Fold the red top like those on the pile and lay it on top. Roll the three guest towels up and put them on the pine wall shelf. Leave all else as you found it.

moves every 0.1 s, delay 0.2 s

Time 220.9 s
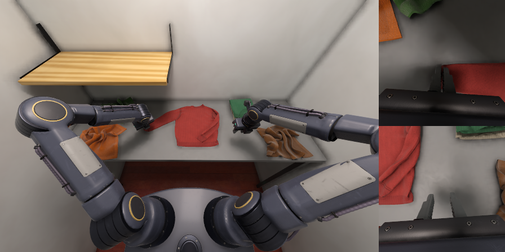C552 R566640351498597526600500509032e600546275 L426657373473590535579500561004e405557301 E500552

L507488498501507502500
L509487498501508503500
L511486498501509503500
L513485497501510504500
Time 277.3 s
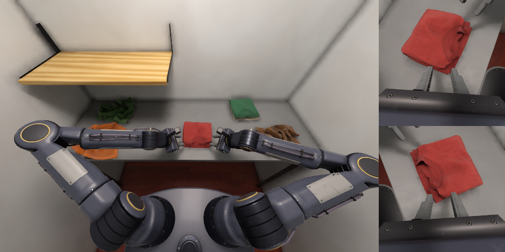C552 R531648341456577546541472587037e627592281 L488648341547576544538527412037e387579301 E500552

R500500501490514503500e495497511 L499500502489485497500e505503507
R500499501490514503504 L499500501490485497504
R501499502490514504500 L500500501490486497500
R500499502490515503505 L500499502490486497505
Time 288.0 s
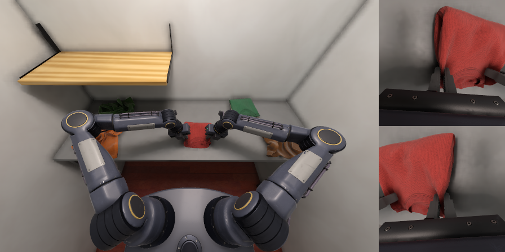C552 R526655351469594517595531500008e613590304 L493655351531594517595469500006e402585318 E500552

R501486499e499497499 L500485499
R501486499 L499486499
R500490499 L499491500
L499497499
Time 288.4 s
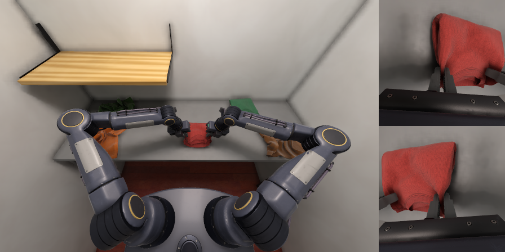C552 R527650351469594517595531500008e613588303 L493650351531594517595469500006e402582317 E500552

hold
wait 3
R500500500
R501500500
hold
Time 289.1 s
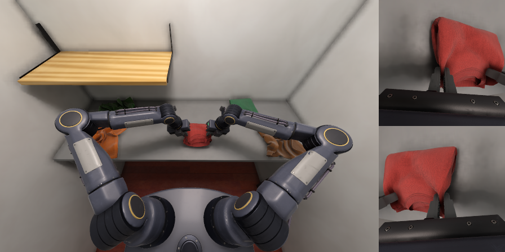C552 R527649351469594517595531500008e613587303 L493649351531594517595469500006e402582316 E500552

hold
hold
R502492503502500500500 L502492504502500500500
R504485508503501499500 L504484508503499500500
R506481510504501499500 L505480510504499500500e505493501
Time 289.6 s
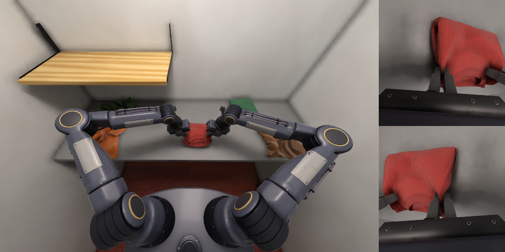C552 R527648351469593518595531500008e613587302 L494649352531594517595469500006e402581316 E500552

R505480510504501500500 L504481510504499500500e505494501
R505480510504501500500 L504481510505499500500e505493500
R506481510504502500500 L505480509505498500500e506492500
R505481509505502500500 L505480509504498500500
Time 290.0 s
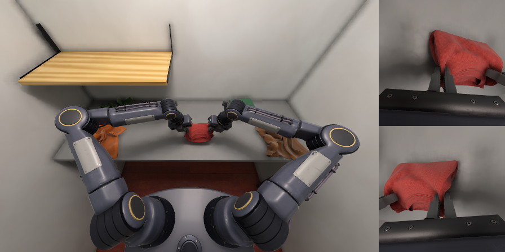C552 R530640356470592524595531500008e613583300 L496640356530592524595469499006e405578316 E500552

R505481509505502500500e501495496 L505480510504498500500
R505480510504501500500 L505481510504499500500
R506481510504501500500 L504481510504499500500
R505480510504501500500 L504480510504499500500
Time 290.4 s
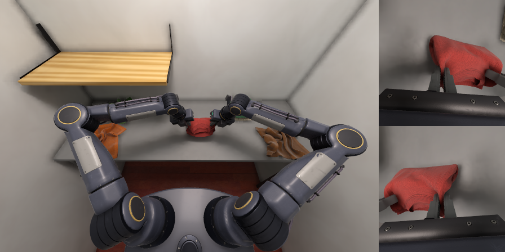C552 R531634360470591530595531500008e613581299 L498634360530591529595469500006e407575316 E500552

R505480509504501500500 L504480509505499500500
R505481509504501499500 L504481509505498500500
R505482509504502499500e499496498 L504482509504498500500
R503488506 L503488506
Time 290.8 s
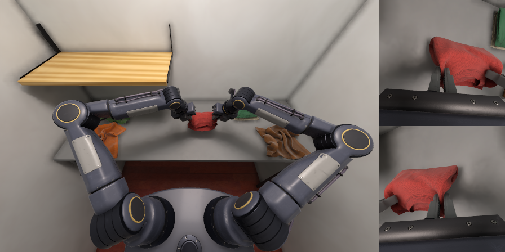C552 R534626364471589535595531500008e613578297 L500626365529589535595469499006e410571316 E500552

hold
R500499499501500500500
R500499499
hold
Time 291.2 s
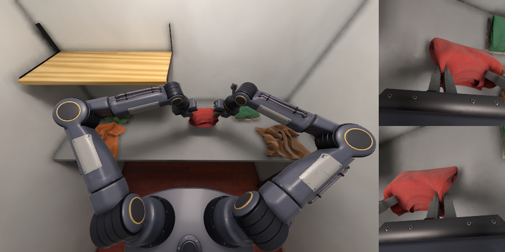C552 R534623366471588537595531500008e613577297 L501623366529588537595469500006e411569316 E500552

L499499499
B501494500
B503482500
B505467500
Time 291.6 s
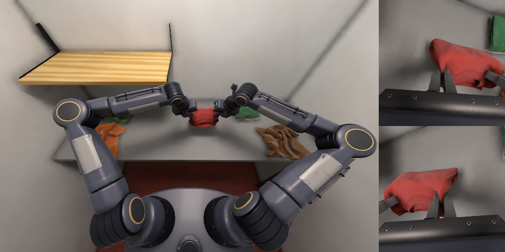C552 R535623366472588538595531500008e613577296 L501623366529588537595469500006e411570316 E500552

B507454500
B508445500
B509439500
B510437500
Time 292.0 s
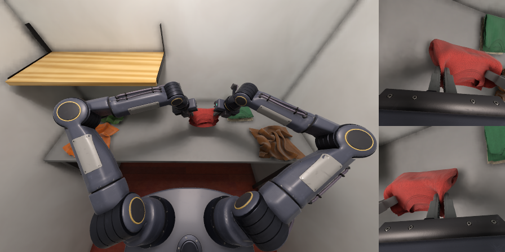C552 R535623366471588537595531500008e613577296 L501623366529588537595469500006e411570316 E500552

B509441500
B508446500
B506458500
B505471500
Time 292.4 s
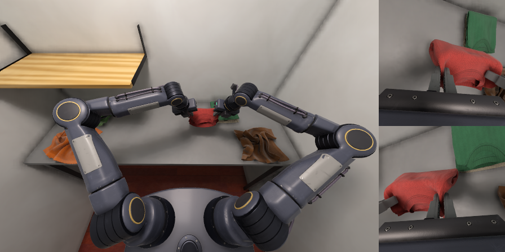C552 R534623366471588537595531500008e612577296 L501623366529589537595469500006e410569316 E500552

B502485500
hold
hold
hold
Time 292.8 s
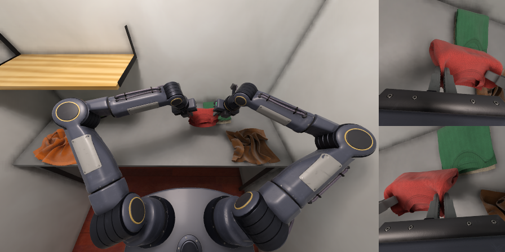C552 R534623366471588537595531500008e612577296 L500623366529589537595469500006e410569315 E500552

hold
hold
hold
hold
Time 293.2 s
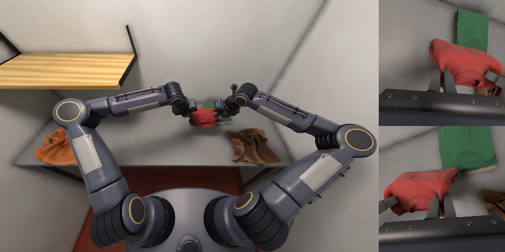C552 R534623366471588537595531500008e613577296 L501623366529588537595469500006e411570316 E500552

hold
hold
hold
R504499507501500500500 L504499506502499500500
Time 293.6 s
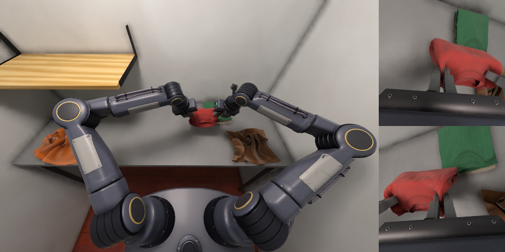C552 R534623366471588537595531500008e613577296 L501623366529588537595469500006e411570316 E500552

R509499514503500500500 L509499514503498500500
R512499519504501500500 L512499518503498500500
R512498518504501500500 L511498517504498500500
R512498519504501500500 L510498517504498500500
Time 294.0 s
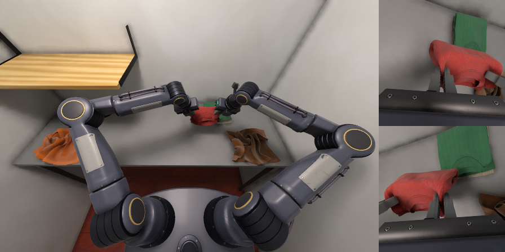C552 R538623372471587541595531501008e613578297 L504623372528587540595469501006e415570318 E500552

R512498518504500500500e501509504 L510498518504498500500
R511498518504500500500e501510505 L510498518504498500500
R511498518504501500500 L511498517504498500500
R511498518504501500500 L511498517504498500500e515506509
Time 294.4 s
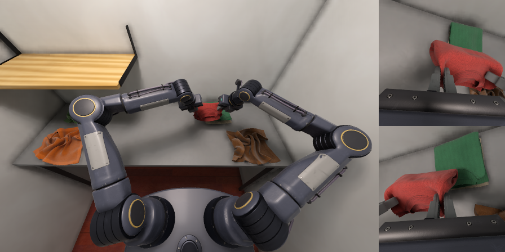C552 R542622379471585544595531502008e614581298 L508622379527585545595469501006e421571321 E500552

R511498519504501500500 L511498517504498500500e515507508
R511498518503500500500 L510498517504498500500e515506507
R511498518503500499500 L510498517504498500500
R511498518504501499500 L510498517504498500500
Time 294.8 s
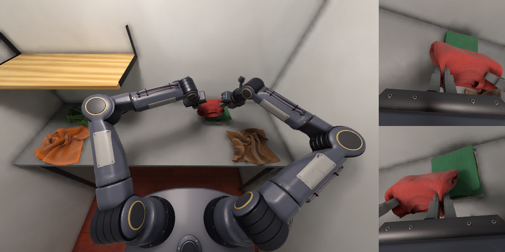C552 R547622388471582549595531503008e614583299 L514622387525583550595470502006e427572324 E500552

R511498518504501500500 L510498517504498500500
R511497518504501500500 L510497517504498500500
R511497518504500500500 L510498518504497500500
R511497518504500500500 L510498517504497500500
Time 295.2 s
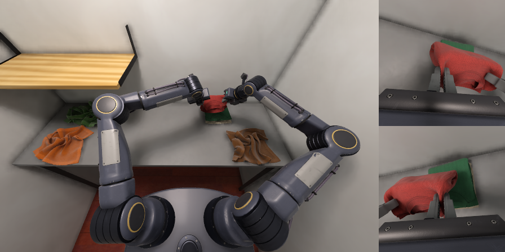C552 R552621396472580553595531504008e613585301 L519621394524580555595470503006e433574326 E500552

R511498518504501500500e499510506 L510498517504498500500
R511498518504501500500 L510498517504498500500
R511498518504501500500 L509498518504498500500e517509506
R511498518504501500500 L510498517504498500500
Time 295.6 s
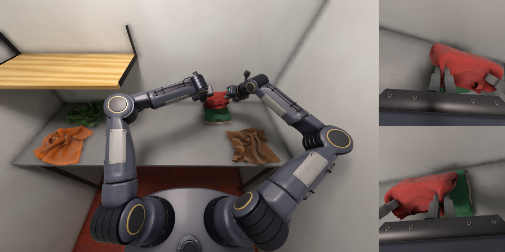C552 R557621404472577557595531505008e613589303 L523621402522577560595470505006e441575328 E500552

R511497518504501500500 L509498517504498500500
R511498518504500500500 L510498516504498500500
R510498516503500499500 L508497515504498500500
R506498510502501499500 L505498510503498500500
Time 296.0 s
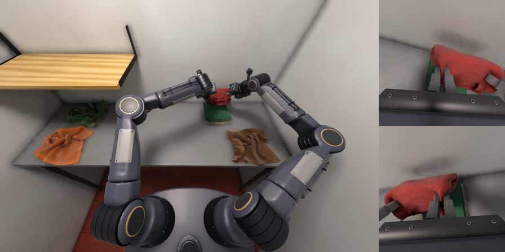C552 R561621410471574561595531506008e611591305 L527621408520574564595469505006e448578330 E500552

hold
R500498499
hold
R500499499
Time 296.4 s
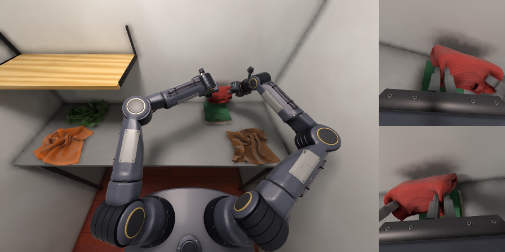C552 R562621413472573562595531506008e610592306 L529621411519573566595469506006e451579330 E500552

hold
hold
hold
hold
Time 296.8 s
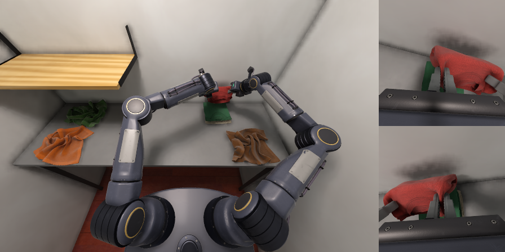C552 R562621413472573562595531506008e610592306 L529621411519573566595469506006e451579330 E500552

hold
hold
hold
hold
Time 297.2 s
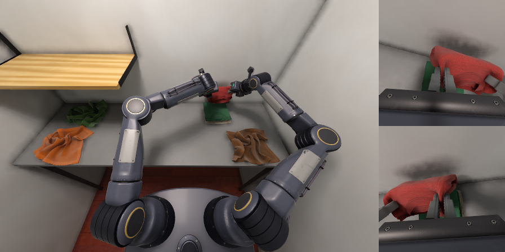C552 R562621413472573562595531506008e610592306 L529621411519573566595469506006e451579330 E500552

hold
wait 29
R499501503500500500500 L498501502
R498504506 L498504506499500500500
R498507507499499500500e493510511 L498507507498500499500
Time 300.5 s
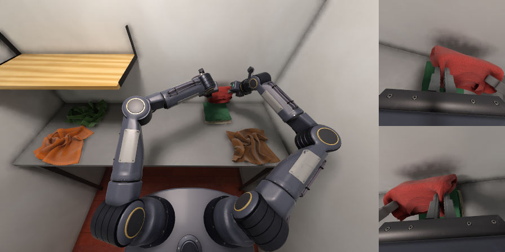C552 R562621414472573562595531506008e610592307 L529621412519573566595469506006e451579330 E500552

R499507505498499500500 L498507505498501499500
R499507503 L497507503
R499507502499500499500 L498508502499500500500
R499509500498500499500 L498509500498500500500
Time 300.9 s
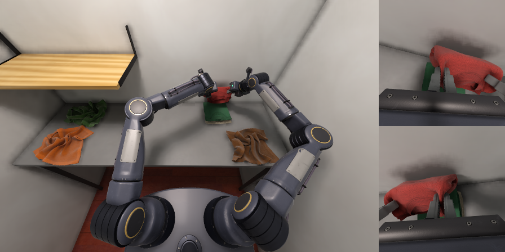C552 R562624416471574560595531507008e608595309 L528624414521574564595469506006e452582331 E500552

R500510498497499499500 L499510498497501500500
R500511496496499500500 L499511497496501500500
R500511496496499500500 L499512496496501500500
R500511496496499500500 L499511495496501499500
